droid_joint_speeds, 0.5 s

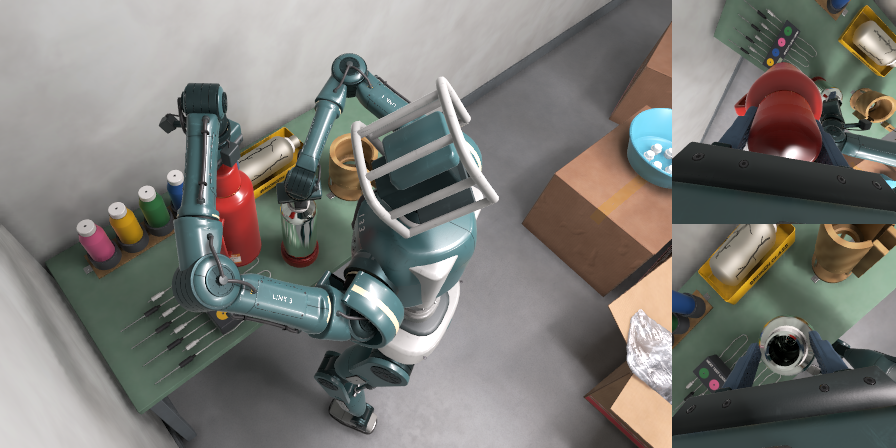R joints 101 16 -106 119 -98 96 -27, 367 -78 295, 26 -33 -91, -78 -63 1, 66. L joints 135 31 -97 86 128 -109 61, 402 142 607, 0 1 -100, 3 -100 -1, 70. Torso joints 458. Base. Camera -72 590 1444, 23 -48 -85, -87 -49 5

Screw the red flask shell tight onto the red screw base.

[0.03, 0.00, 0.05, 0.01, 0.06, 0.03, -0.01, 0.40, 0.00, 0.00, 0.00, 0.00, 0.00, 0.00, 0.00, 0.45, 0.000, 0.000, 0.000, 0.000]
